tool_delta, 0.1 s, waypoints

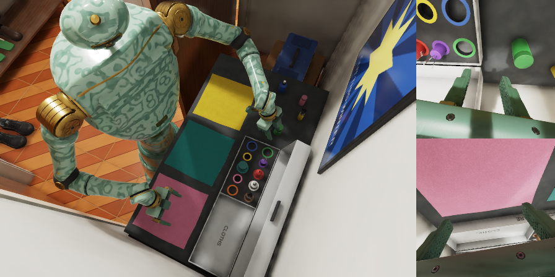R -198 1207 161, 45 88 -16, 33 0 94, 110. L 228 1168 478, 28 93 -24, 64 1 77, 46. Base. Camera 1299, -4 93 36, 100 5 0

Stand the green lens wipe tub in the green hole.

R499500499500500500500 L518548505501500502500 B500500500
